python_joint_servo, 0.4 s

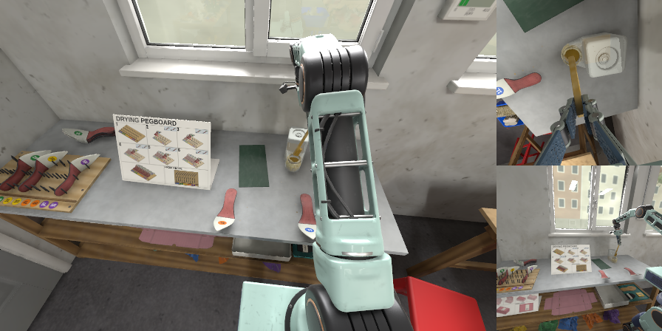R joints -10 51 -12 58 -9 73 98, 666 -39 264, -1 -31 -95, 100 -5 0, 13. Torso joints 410. Base. Head 6 49. Camera -3 143 763, 66 7 -75, 10 -99 0
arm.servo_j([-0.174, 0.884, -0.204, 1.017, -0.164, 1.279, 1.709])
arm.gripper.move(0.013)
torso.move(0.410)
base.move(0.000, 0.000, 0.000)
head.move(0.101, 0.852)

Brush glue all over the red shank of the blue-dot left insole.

arm.servo_j([-0.179, 0.878, -0.207, 1.011, -0.168, 1.293, 1.711])
arm.gripper.move(0.009)
head.move(0.098, 0.850)
